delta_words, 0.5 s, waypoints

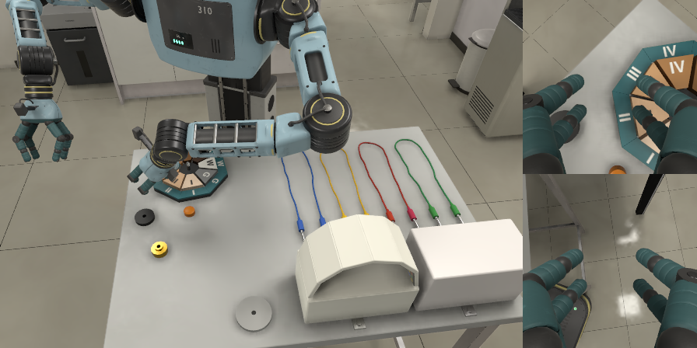R -529 676 735, -1 83 -56, -100 0 2, 52, tips 19 -34 131, 19 34 131, -19 34 131, -19 -34 131. L -275 722 703, -42 83 36, 65 0 76, 51, tips 19 34 131, 19 -34 131, -19 -34 131, -19 34 131. Base. Camera 786, -1 71 70, 100 1 0

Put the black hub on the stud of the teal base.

R right 0 open 1t500500500i500501500m500500500r500500500 L left 25 down 7 near 75 tipaway 1 ccw 35 tipleft 2 open 1t500500500i500500500m500500500r500500500 B500500500
